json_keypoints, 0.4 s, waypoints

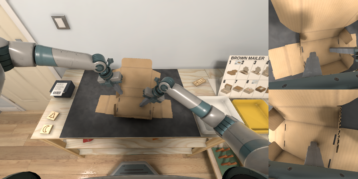R 543 -61 16, 5 47 -88, -10 -87 -48, 0. L 581 78 116, 5 -31 -95, -12 -94 31, 0. Base. Head -1 52. Camera 128 -2 715, 62 -1 -79, -2 -100 0
{"right": {"points": [536.2, -117.4, 121.3, 543.6, -51.9, 20.6, 541.7, -69.3, 11.0]}, "left": {"points": [575.0, 115.2, 229.5, 579.7, 68.1, 118.7, 582.1, 87.0, 112.6]}, "base": [0.0, 0.0, 0.000], "head": [-0.020, 0.902]}

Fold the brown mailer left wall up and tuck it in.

{"right": {"points": [536.1, -116.7, 111.0, 543.3, -52.1, 9.6, 541.3, -69.7, 0.3]}, "left": {"points": [569.1, 151.9, 236.7, 568.4, 100.5, 122.9, 575.7, 168.5, 113.1]}, "base": [0.0, 0.1, 0.000]}
